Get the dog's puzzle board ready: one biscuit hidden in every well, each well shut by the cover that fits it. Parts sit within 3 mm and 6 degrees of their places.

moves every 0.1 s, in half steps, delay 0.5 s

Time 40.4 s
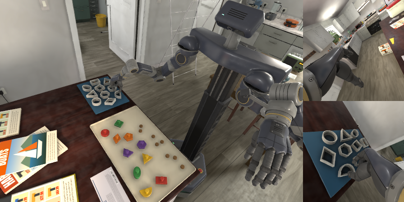C542 R462689474504600498405505530018t515524625i515570625m506544574r490540566l479539560e532676516 L575602305478591464547542577096t515512623i521394624m504394625r487393622l472396602e661614335

R572500397498462504500e477502464
R573502399497466503500e470500457
R570508401498472501500e469500450
R559518416498480501500e478500450
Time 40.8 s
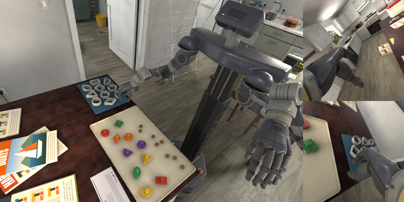C542 R478688451501600501400501501017t515524625i515570625m506544574r490540566l479539560e532679510 L575602305478591464547542577096t515512623i521394624m504394625r487393622l472396602e661614335

R548524434498488501500
R530528461
R512526484
R504516499
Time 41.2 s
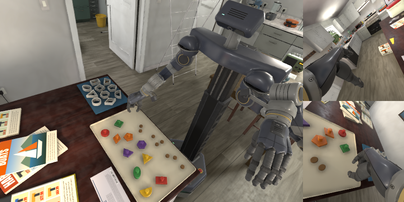C542 R492689430499600500403499476017t515524625i515570625m506544574r490540566l479539560e528679503 L575602305478591464547542577096t515512623i521394624m504394625r487393622l472396602e661614335

hold
hold
hold
R500514500t500505500i500496500
